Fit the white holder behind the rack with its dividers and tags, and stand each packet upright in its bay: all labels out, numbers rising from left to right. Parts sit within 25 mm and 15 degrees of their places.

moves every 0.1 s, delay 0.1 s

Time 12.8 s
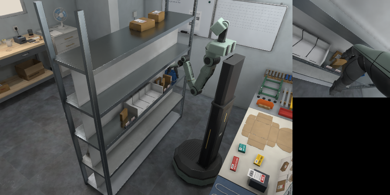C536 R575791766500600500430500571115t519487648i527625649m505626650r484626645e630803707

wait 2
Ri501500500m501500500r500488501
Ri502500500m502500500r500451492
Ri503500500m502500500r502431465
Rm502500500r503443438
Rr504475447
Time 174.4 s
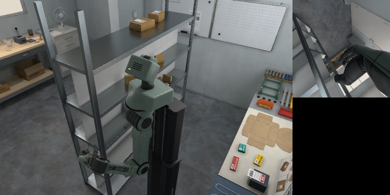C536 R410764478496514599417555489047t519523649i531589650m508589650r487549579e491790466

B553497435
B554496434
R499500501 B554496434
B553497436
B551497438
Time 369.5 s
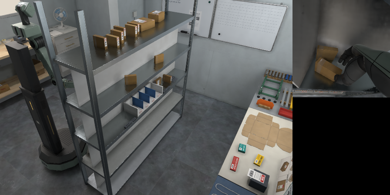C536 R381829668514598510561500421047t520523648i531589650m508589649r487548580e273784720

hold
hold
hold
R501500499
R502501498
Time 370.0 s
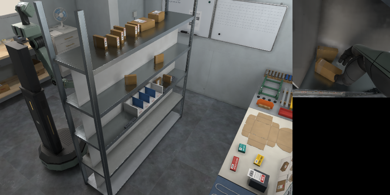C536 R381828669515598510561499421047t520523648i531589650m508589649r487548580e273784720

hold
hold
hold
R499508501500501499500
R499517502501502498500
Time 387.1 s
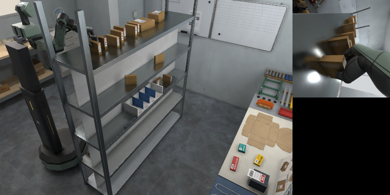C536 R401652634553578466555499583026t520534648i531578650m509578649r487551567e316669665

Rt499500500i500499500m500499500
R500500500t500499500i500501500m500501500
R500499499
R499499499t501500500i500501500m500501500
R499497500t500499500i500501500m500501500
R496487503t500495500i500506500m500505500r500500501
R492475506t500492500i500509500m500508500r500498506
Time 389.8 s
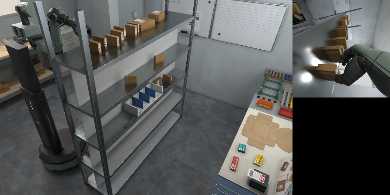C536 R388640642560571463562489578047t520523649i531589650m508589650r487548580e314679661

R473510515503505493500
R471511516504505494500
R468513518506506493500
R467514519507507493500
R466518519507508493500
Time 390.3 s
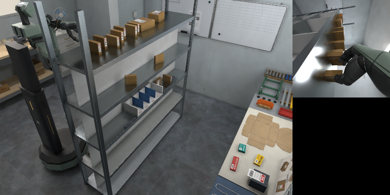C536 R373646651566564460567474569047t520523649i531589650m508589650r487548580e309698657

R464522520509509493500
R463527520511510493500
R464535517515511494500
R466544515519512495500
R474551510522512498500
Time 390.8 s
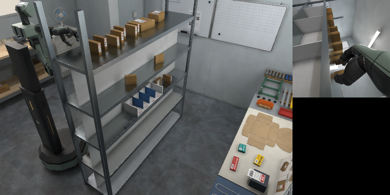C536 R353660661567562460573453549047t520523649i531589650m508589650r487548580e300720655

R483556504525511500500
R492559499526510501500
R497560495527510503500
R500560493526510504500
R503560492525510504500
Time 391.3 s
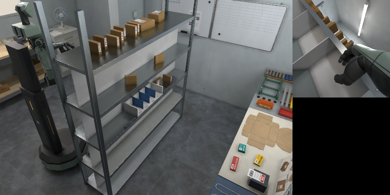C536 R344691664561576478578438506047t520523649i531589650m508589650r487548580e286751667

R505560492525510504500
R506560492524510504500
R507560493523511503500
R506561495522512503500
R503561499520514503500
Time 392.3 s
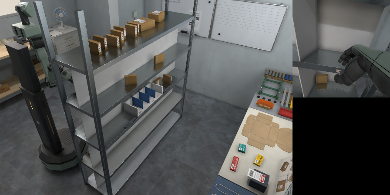C536 R346757664554583515563472428047t520523649i531589650m508589650r487548580e259787716

R493540521501520502500
R497541517499518500500
R503543514499517499500
R508547510499515499500
R516552504499513497500
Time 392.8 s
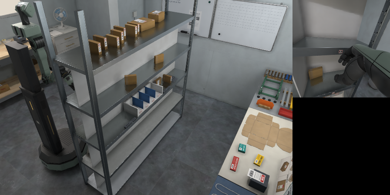C536 R344780673555583497533475409047t520523649i531589650m508589650r487548580e238789738

R523555497500510496500
R527554492501507495500
R529552487502505494500
R530551485502503494500
R531549484502502494500
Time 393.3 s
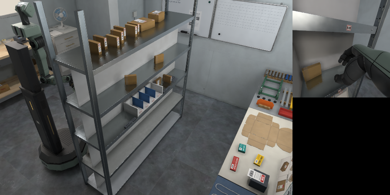C536 R357809671560579488515474405047t520523649i531589650m508589650r487548580e236789737

R531545483503502494500
R530541483503502494500
R529537483502501494500
R528533484502500494500
R527530485503500494500
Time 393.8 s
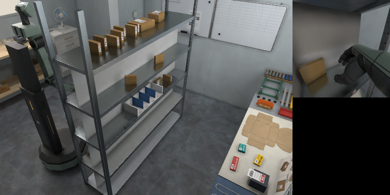C536 R374834663568573490511476403047t520523649i531589650m508589650r487548580e251789731

R525525486503500495500
R525521486502500495500
R521515488501500495500
R516509491501500497500
R509503494501500498500
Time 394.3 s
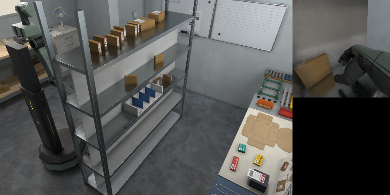C536 R388847658575566494510479403047t520523649i531589650m508589650r487548580e267786723

R504500497
hold
hold
hold
hold
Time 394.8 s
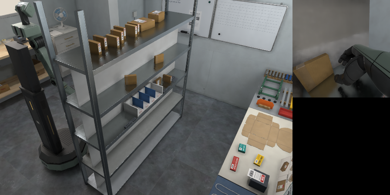C536 R391848656576564495510480403047t520523649i531589650m508589650r487548580e271785721

hold
R501500499
hold
R500500499
hold
hold
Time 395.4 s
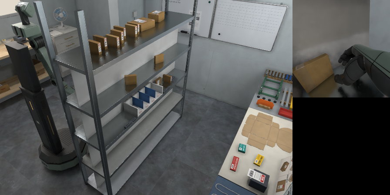C536 R391848656576564495510480403047t520523649i531589650m508589650r487548580e271785721

R507502502
R515505504500501500500
R519507504
R518507504
R514505507
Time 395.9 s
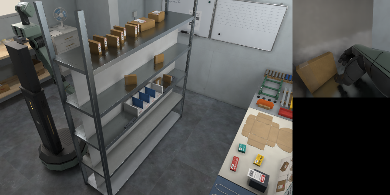C536 R397851657577564494509480402047t520523649i531589650m508589650r487548580e277783719

R508502509
R505500510
R504499511
R499500510
R494501509
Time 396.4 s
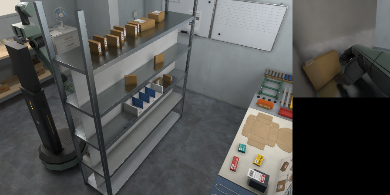C536 R401851662576564494509480402047t520523649i531590650m508589650r487548580e283781720

R491500509
R489500509i500498499
R488500509
R488500509i500497499
R488500509
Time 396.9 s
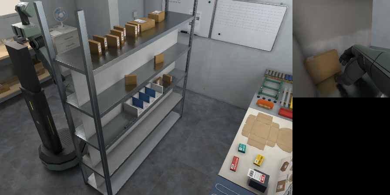C536 R395852667576564494509480402048t520523649i531591650m508589650r487548580e275784723

R489499509i499497500
R490500510
R490500510i500497500
R488499506
R488498501501499500500
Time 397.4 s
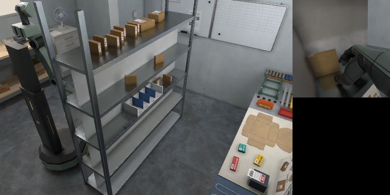C536 R389851672576564494509480402047t520523649i530589650m508589650r487548580e267787727

R490496496501498501500i500500501
R493494494501497502500i500501500
R497493494501496502500i500502500
R500493495501496502500i500501500
R501493497501497502500
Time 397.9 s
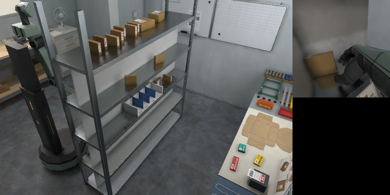C536 R385849670575566499515482403047t520523649i531589650m508589650r487548580e261788728

R500494497501497502500
R500494497501496501500
R501493497501496501500
R501493496501496502500
R501494496501496502500
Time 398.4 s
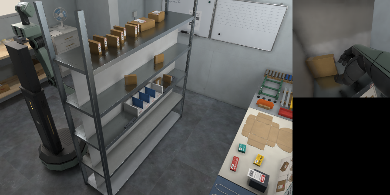C536 R386845669572569506522485404047t520523649i531589650m508589650r487548580e260788727

R501493496502496502500
R500493497502496502500
R500492496501496502500
R500492496501495503500
R501491495502494503500
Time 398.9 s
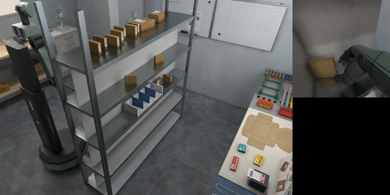C536 R386842667569571513530489405047t520523649i531589650m508589650r487548580e260788726

R502489494502493503500
R502487493503492504500
R502484492503490505500
R502483492503489505500
R502483492503490505500
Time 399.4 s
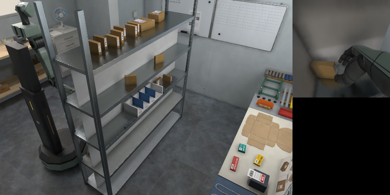C536 R386835664560575527545496411047t520523649i531589650m508589650r487548580e263787721

R502489494502494503500
hold
hold
R499500501
R500501501500499501500
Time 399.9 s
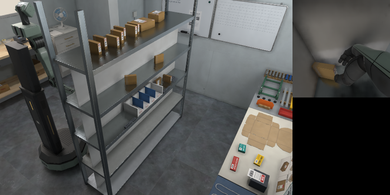C536 R387831662555576533552500414047t520523649i531589650m508589650r487548580e267785717

R506504504499499503500
R513507506497499506500
R517507508495498508500
R518507509495497508500
R517508509495498508500
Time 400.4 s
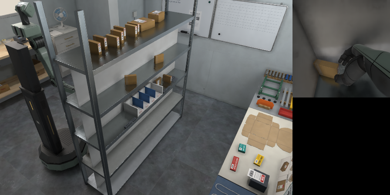C536 R392834665547583531554501416047t520523649i531589650m508589650r487548580e272784716

R515509509494498508500
R512511507494498507500
R509512505496499505500
R504508503498499503500
R501502501499500501500
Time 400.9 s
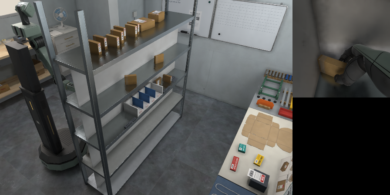C536 R398841669535590525557501418047t520523649i531589650m508589650r487548580e281780715

hold
hold
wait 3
R500500501
hold
hold
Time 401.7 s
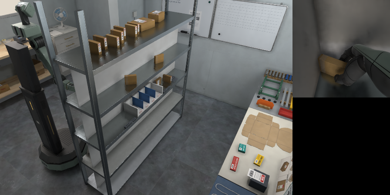C536 R398841669535591524557500418047t520523649i531589650m508589650r487548580e281780715

R500500500
hold
Rt500503500i500496500m500496500
Rt500507500i500492500m500493500
Rt500510500i500490500m500490500
Rt500511500m500490500
R500500500t500508500i500494500m500495500
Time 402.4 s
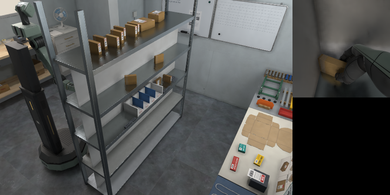C536 R398841669535591524557500418030t520531649i531580650m508580650r487548580e281780715

Rt500503500i500495500m500496500
Rt500504499i500497499m500497499r500500499
Rt501511497i499494498m499494498r500500496
Rt502517495i499492497m499492496
Rr500500496
Rt501517495i499490497m500490496r500500497
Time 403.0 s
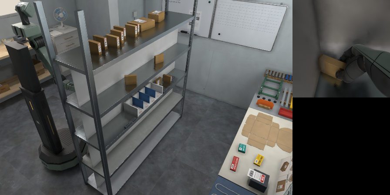C536 R398841669535591524557500418022t520535649i531577650m508576650r487549576e281780715

Rm500491497r500500497
R497497498r500501497
R493492496500499500500
R487491491500497500500r500501497
R479494486500494500500
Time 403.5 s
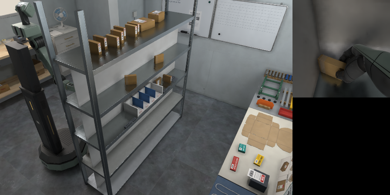C536 R397840668534591524557500418022t519535648i531576650m508576650r487549572e280781715

R473498483500492500500r500501497
R472499481500491500500
R472500481500491500500
R472501481501491500500t502517495r500501499
R472500481501491500500
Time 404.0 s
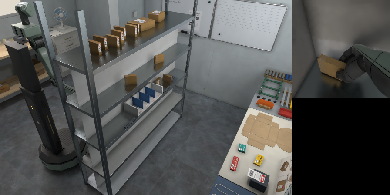C536 R383838659531591528568500427022t519535648i531576650m508576650r487551568e273783713

R472499480500492500500
R471499481500492500500
R471499481500491500500
R475501483500492500500
R481503486500494501500
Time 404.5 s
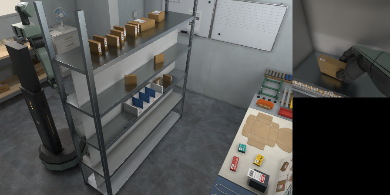C536 R367838649526591533580500439022t520535648i531576650m508576650r487551567e268783708

R487505490
R492508495501499500500
R496507499
hold
R499501500
